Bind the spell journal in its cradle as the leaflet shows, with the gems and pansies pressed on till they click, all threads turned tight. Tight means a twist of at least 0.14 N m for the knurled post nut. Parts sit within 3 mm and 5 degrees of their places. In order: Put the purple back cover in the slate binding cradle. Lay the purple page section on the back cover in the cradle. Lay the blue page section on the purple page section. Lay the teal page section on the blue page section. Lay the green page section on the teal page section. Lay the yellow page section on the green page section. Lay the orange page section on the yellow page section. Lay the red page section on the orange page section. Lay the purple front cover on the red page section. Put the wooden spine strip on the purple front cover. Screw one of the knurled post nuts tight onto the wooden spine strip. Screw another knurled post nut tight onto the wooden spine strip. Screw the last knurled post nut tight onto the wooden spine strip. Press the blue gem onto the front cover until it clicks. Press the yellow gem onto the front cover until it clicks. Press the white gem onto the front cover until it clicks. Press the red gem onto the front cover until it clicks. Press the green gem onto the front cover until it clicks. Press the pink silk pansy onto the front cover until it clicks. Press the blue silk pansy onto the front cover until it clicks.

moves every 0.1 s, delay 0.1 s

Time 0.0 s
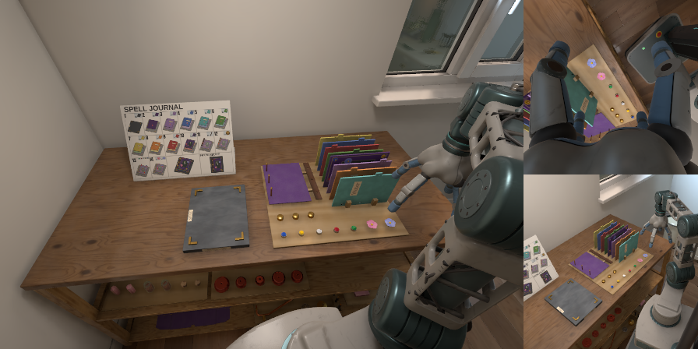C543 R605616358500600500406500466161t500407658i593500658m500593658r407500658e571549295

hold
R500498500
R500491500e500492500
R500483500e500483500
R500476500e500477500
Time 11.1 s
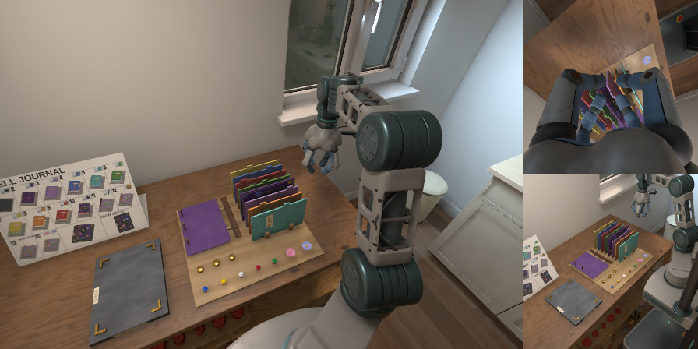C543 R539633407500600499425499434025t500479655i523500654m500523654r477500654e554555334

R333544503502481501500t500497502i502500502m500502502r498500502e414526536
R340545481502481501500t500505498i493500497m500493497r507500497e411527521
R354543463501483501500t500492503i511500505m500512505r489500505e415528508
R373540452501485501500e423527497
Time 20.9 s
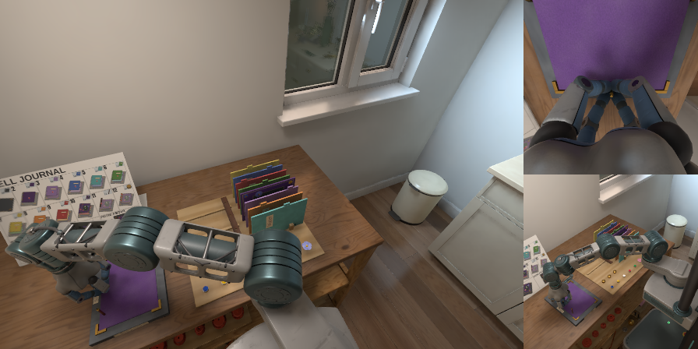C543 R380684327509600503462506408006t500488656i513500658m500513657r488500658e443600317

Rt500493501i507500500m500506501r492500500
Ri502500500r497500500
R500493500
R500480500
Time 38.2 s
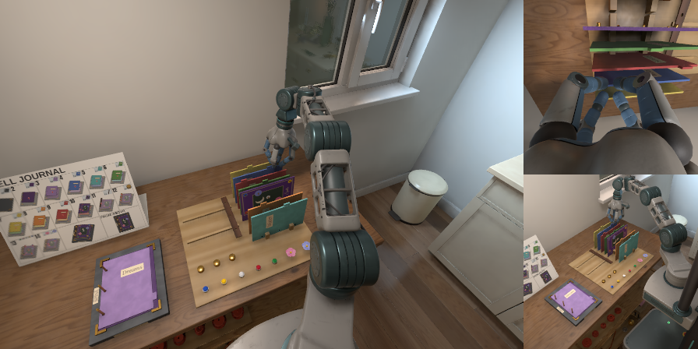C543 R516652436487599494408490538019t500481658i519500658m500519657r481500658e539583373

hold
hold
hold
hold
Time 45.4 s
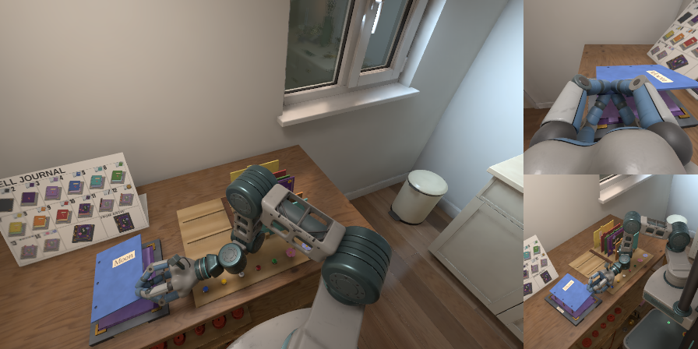C543 R418671321405519476495566575005t500488656i512500657m500512656r488500656e496601348

R500506500500500500500e503504499
R500508500e503505499
R500510500501500499500
R500512499501500497500
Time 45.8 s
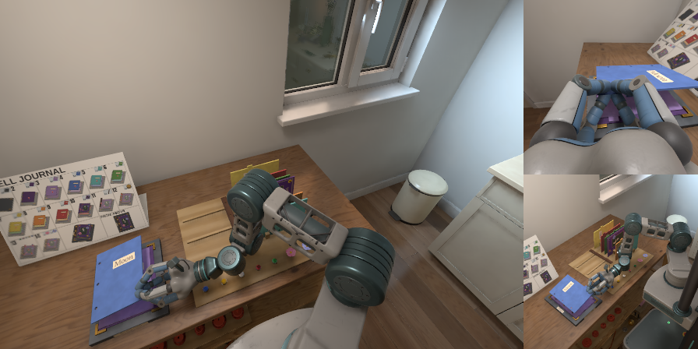C543 R418673321405520476495566575005t500488656i512500657m500512656r488500656e496602347

R499513500502500496500
R499515500502500496500
R501515501502500497500
R502514501
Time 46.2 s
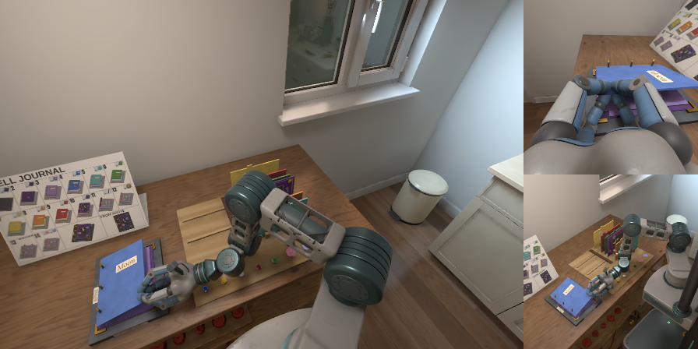C543 R417679320406525477498564577005t500488656i512500657m500512656r488500656e494604347

R502509500
Re504500496
hold
hold
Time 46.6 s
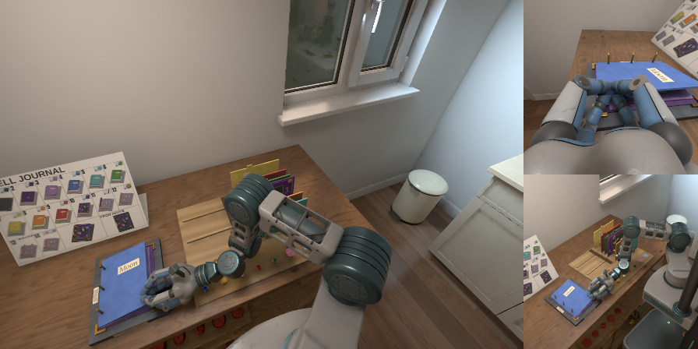C543 R418682321406526477499564577005t500488656i511500656m500512656r488500656e495606347

hold
Rt500510495i481500489m500481489r518500489
Rt500499500i500500501m500501500r501500500
Rt500498500i502500500m500502500r498500500
Rt500496500i504500500m500504500r496500500
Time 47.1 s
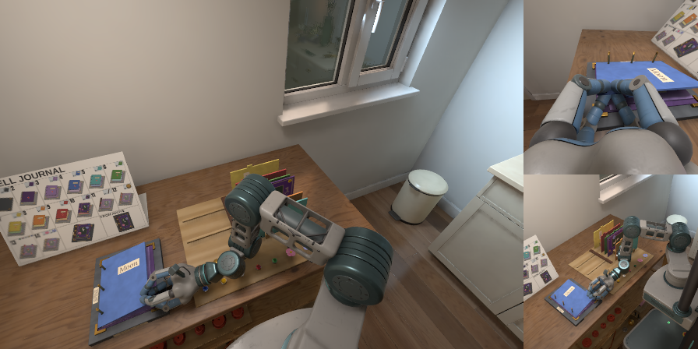C543 R418682320406526477499564577008t500487656i513500658m500514657r487500657e495606347

Rt500491500i510500499m500508499r491500499
Rt500490501i511500500m500509500r490500500
Rm500509500r491500500
Rt500498500i503500500m500504500r492500501
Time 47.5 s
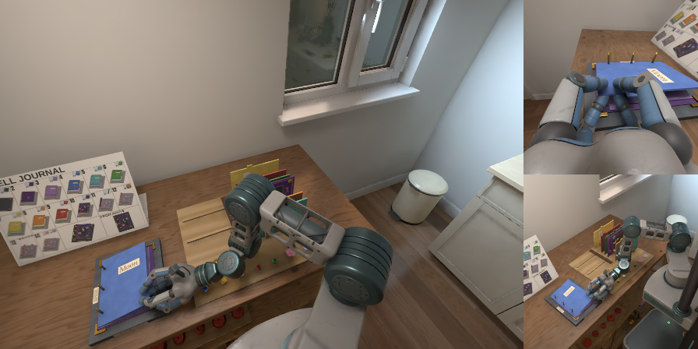C543 R418682321406526477499564577023t500479657i520500657m500521657r482500656e494606347

R507500502500500499500t500500501m500501500r492500502
R519498507t500501500m500499500r491500502
R526487510501500497500t500504500i496500500m500496500r495500502
R525469508503500492500t500505500
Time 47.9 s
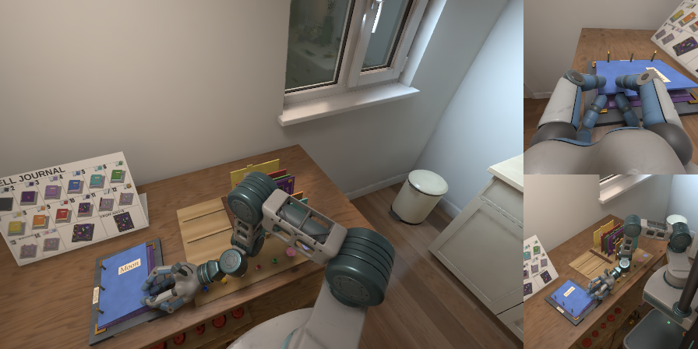C543 R423681323407528477500564577029t500476657i524500657m500524657r473500657e500602349

R522458506506499488500i496500500m500496500r499500500
R522456505507497486500t500502499i496500499m500496499r505500499
R523462508509494487500t500510495i485500493m500485493r518500493e538429475
R523470512511490488500t500499500i500500501m500499500r505500500
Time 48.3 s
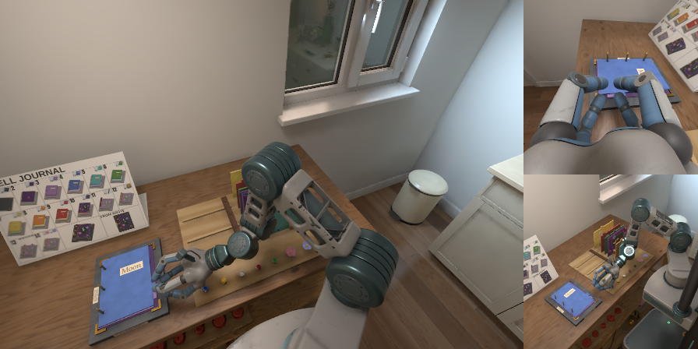C543 R433666325413544478508556582019t500482657i519500657m500519657r475500657e512572342

R523478516513486489500t500498502m500502502r502500502
R523485520515482490500t500497502i503500502m500503502r497500502
R522489521515479491500t500507496i489500494m500490495r510500495
R523489520515479492500t500499500i502500500m500502501r501500500
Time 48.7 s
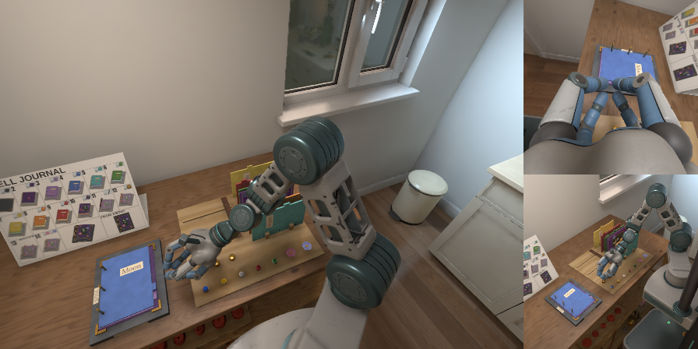C543 R442658332425560471496539592016t500482657i517500657m500517656r480500657e525561338

R523489520515479492500i504500502m500504502
R523489520515479492500
R523489520515479491500
R523490520515479491500
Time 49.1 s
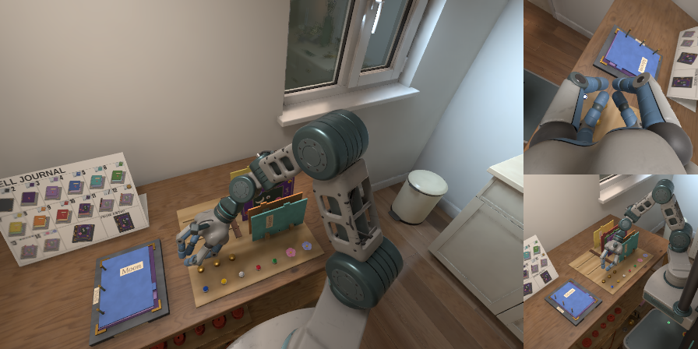C543 R452654340442574466471521594018t500481657i518500657m500518657r482500657e531557335

R522489520515478492500
R522489519515479492500
R522489519516479491500
R523490519516479491500
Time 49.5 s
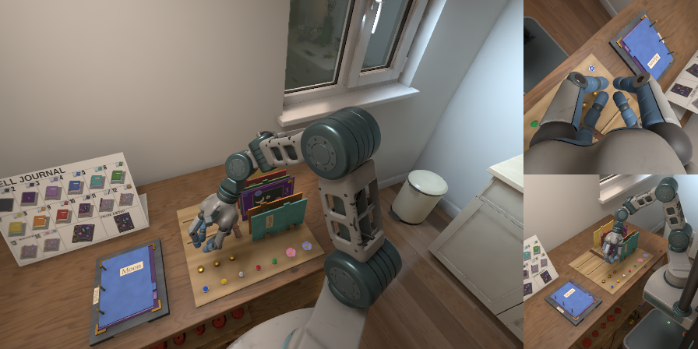C543 R461651347458585468449508586019t500481657i518500658m500519657r481500657e533556333

R523489519515479492500
R523489519515479492500
R523490518515479492500
R523490518515480491500
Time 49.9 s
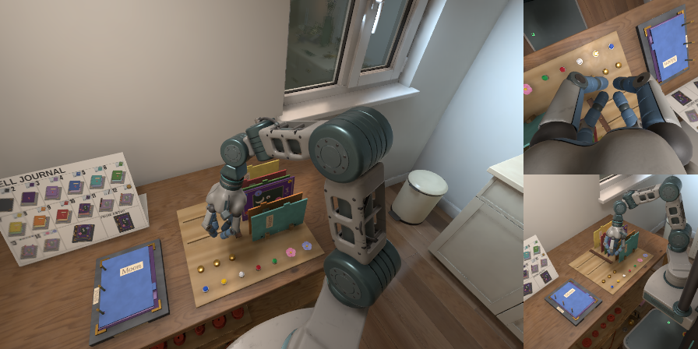C543 R473647356478595479424497565019t500481657i519500658m500519657r481500657e536553328

R526492519514481492500
R530494521513484493500
R536498523510488495500
R543502524506492496500
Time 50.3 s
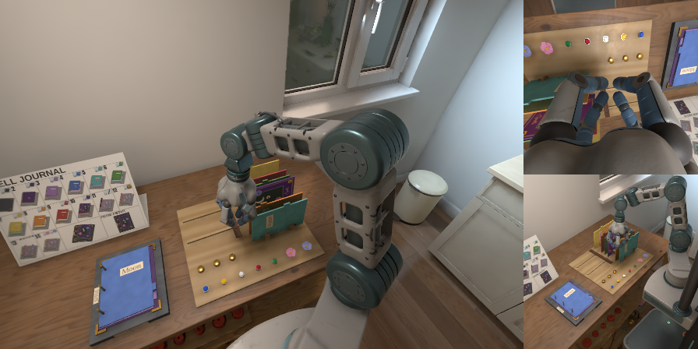C543 R483644363490599492411495545019t500481657i519500658m500519657r481500657e539552324

R549506527504495497500
R552509528
R554510528
R554510528e518506507
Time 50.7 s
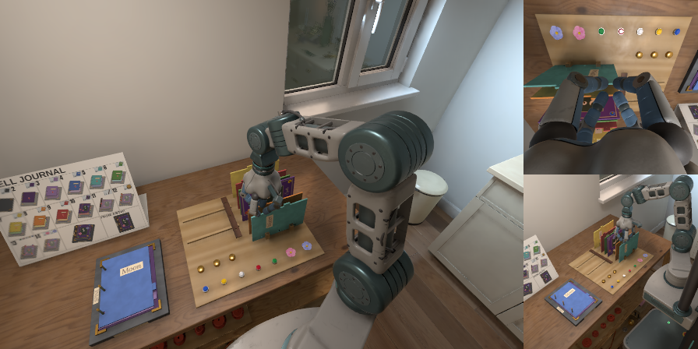C543 R505647376494600497407495537019t500481657i519500658m500519657r481500657e547552324

R553510527
R549510525
R542508522
R534506518
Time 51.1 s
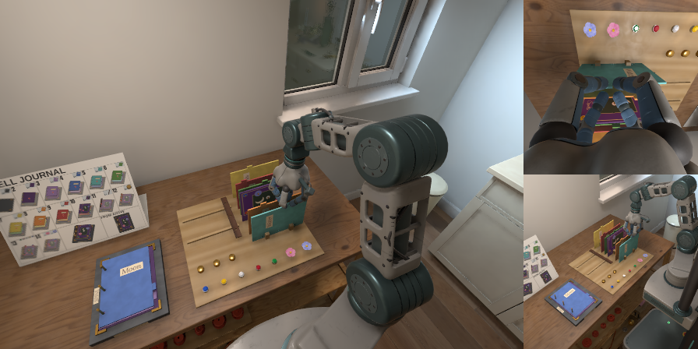C543 R526651386494600497407495537019t500481657i519500658m500519657r481500657e553555328

R525504513
R515503508
R508502504
hold
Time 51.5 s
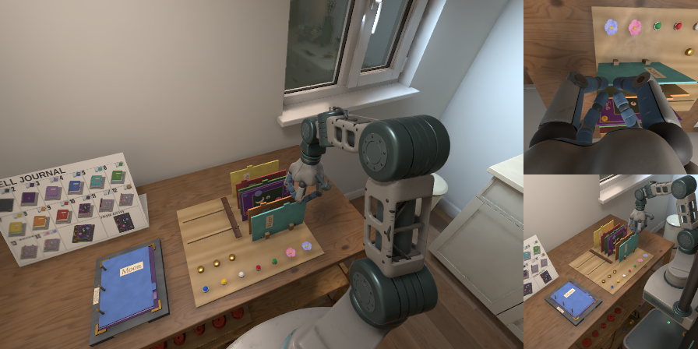C543 R535653391494600497407495537019t500481657i519500658m500519657r481500657e555556330

hold
R500500500
hold
R500501500
R499509500
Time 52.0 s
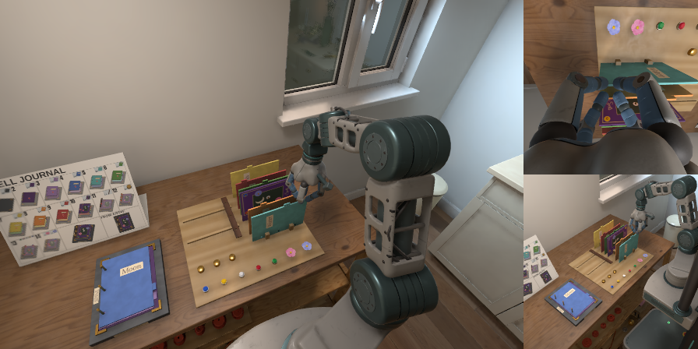C543 R536653391494600498407496537019t500481657i519500658m500519657r481500657e555556330

R499517500
R499518501
R500513501
hold
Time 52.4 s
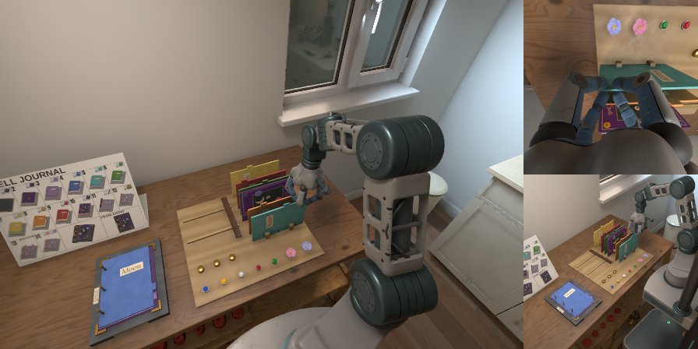C543 R535659392494600497407496537019t500481657i519500658m500519657r481500657e555557333

hold
R500500499
Rt500505500i495500500m500495500r504500500
hold
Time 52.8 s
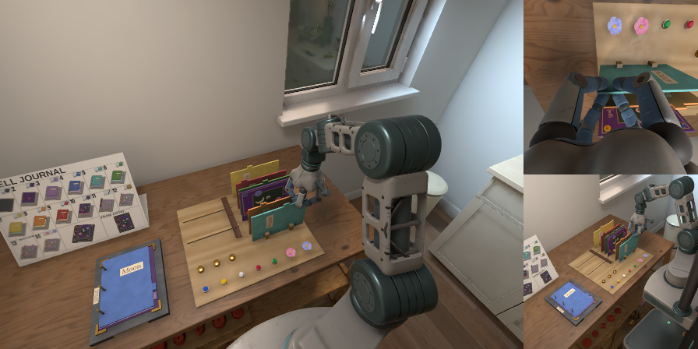C543 R536660391494600498407496537019t500481657i518500658m500519657r481500657e555557333

Rt500505500i495500500m500495500
Rt500505500i494500500r504500500
Rt500504498i492500496m500493496r506500497
Rt500513492i479500487m500478487r520500488
Rt500521486i468500476m500466476r532500477
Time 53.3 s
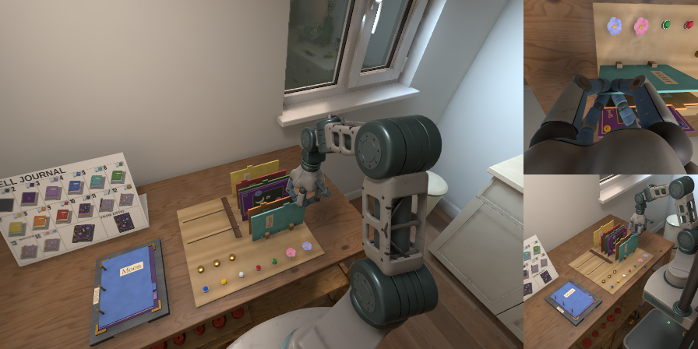C543 R536660391494600498407496537009t500487657i513500658m500515657r485500657e555557333

Rt500522485i466500474m500465474r534500475
hold
Rr532500476
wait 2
R494488498
R487477495
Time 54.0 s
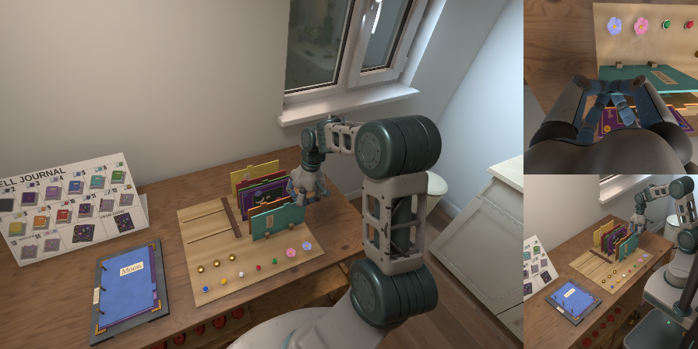C543 R535658391494600497407496538005t500489656i511500657m500513656r488500656e554557332

R476475490
R467481486
R457489482
R448493479500500501500
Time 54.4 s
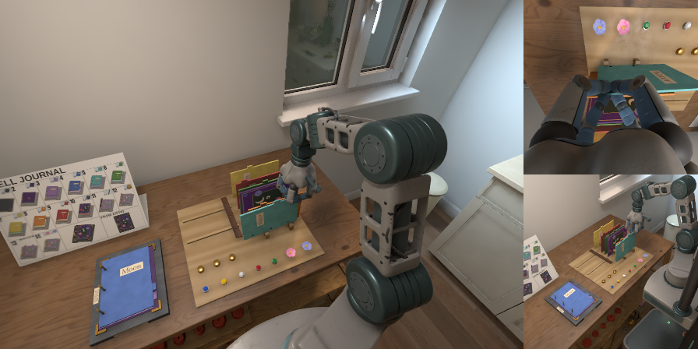C543 R525651387495600498407496538005t500489656i511500657m500513656r488500656e552554328

R444496477
R443496477
R444496476e480502500
R445497476499501501500
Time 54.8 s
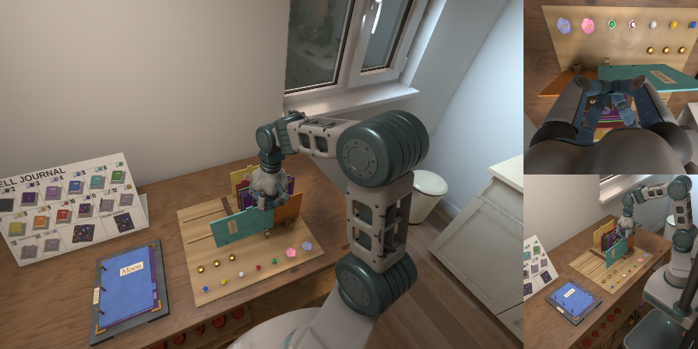C543 R502649377494600498407495538005t500489656i511500657m500513656r488500656e545553326

R449498477497503501500
R454499479495506502500
R462501479491510504500
R470503479488514506500
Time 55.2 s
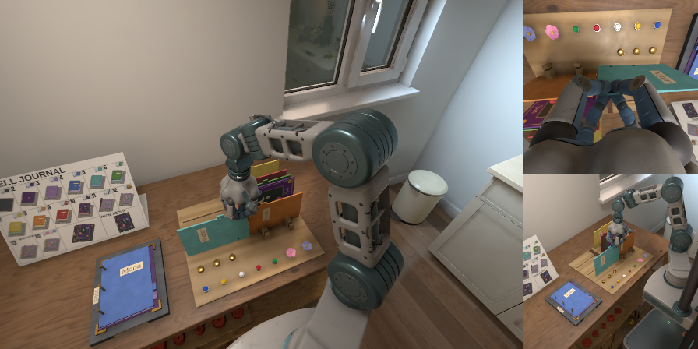C543 R480648366492599492411496546005t500489656i511500657m500513656r488500656e534554328

R475504481486518507500t500520487i467501474r532501476
R477506482485519508500
R478506482484520508500
R479506482483520508500
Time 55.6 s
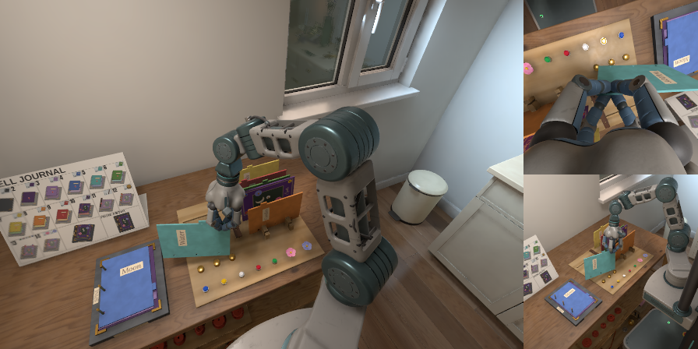C543 R470650359481596479424499565005t500489656i511500656m500513656r488500656e531555332

R479506481483520508500
R479506481484520508500
R479506481484520508500
R479506481484520508500
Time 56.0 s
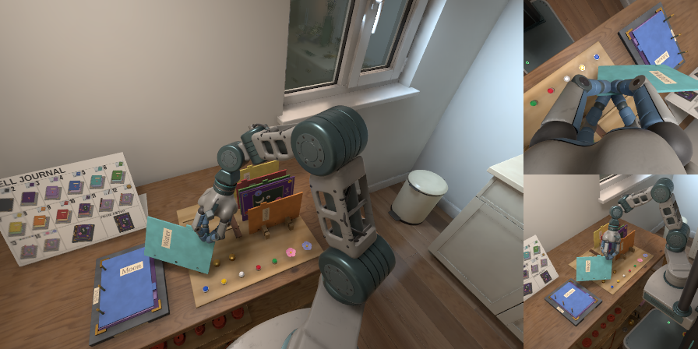C543 R459653350462585465448512585005t500489656i511500656m500513656r488500656e528558338

R478506481484520508500
R478506481484520508500
R479506481484520508500e499510505
R479506480484520508500e497510504
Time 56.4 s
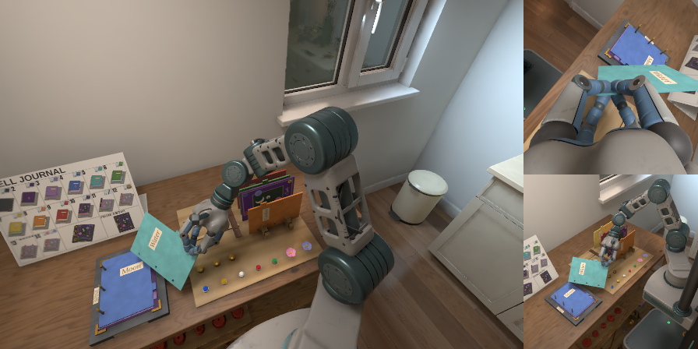C543 R449655341444572460471528592005t500489656i511500656m500513656r488500656e526560341

R479506480485521509500e492508504
R478506480485521508500e487507504
R478507480484520508500e485509504
R478507480485519508500
